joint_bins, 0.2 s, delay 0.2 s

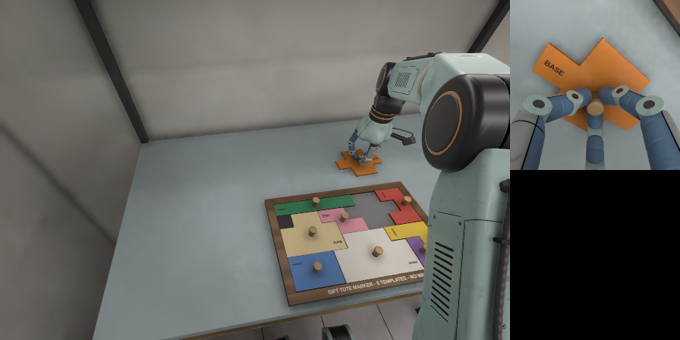R joints 23 29 73 6 66 -126, 539 -218 24, 1 0 -100, -20 98 0, 10, tips 0 -13 146, 11 7 146, -12 7 146. Torso joints 83. Base. Camera 81 196 528, 67 -12 -73, -17 -99 0

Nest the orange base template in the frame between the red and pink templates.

129 118 129 128 136 157 0 128 128 128 128 128 128 128 128 128 128 128 128 128
